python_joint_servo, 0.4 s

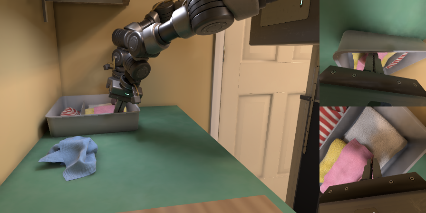R joints 85 29 -118 65 -59 -11 -20, 653 -388 74, 23 -25 -94, -53 -84 10, 5. L joints 74 -20 -111 36 -37 -2 65, 636 -185 75, 34 -42 -84, 94 16 30, 3. Torso joints 785. Base. Camera 617 674 301, -16 -96 -24, -99 16 0
right.servo_j([1.485, 0.504, -2.064, 1.133, -1.033, -0.193, -0.342])
right.gripper.move(0.005)
left.servo_j([1.297, -0.352, -1.933, 0.624, -0.649, -0.030, 1.131])
left.gripper.move(0.003)
torso.move(0.785)
base.move(0.000, 0.000, 0.000)

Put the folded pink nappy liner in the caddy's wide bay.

right.servo_j([1.477, 0.506, -2.063, 1.131, -1.032, -0.183, -0.346])
right.gripper.move(0.006)
left.servo_j([1.287, -0.369, -1.939, 0.594, -0.662, -0.016, 1.127])
left.gripper.move(0.005)
